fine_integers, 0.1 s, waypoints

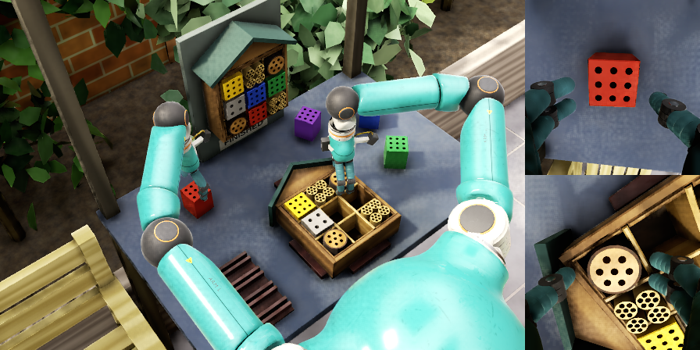R 459 -229 86, -3 0 -100, -87 49 2, 72, tips 0 -45 145, 12 43 147, -12 44 147. L 659 68 96, 1 -6 -100, -100 -9 -1, 71, tips 0 45 145, 12 -44 146, -12 -44 146. Base. Camera -215 451 1222, 54 -36 -76, -61 -79 -5
45915,-22869,8598,15652,-26922,-178,7162,0,-4524,14523,1151,4334,14673,-1152,4362,14659,65908,6802,9622,22881,-20972,783,7137,0,4479,14534,1151,-4356,14630,-1152,-4380,14630,0,0,0

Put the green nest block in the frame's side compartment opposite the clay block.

45878,-22954,10294,15672,-26867,-185,7286,0,-4564,14513,1151,4376,14673,-1152,4403,14660,65842,6707,9636,23024,-20821,858,7183,0,4504,14534,1152,-4391,14631,-1151,-4414,14631,4,12,3
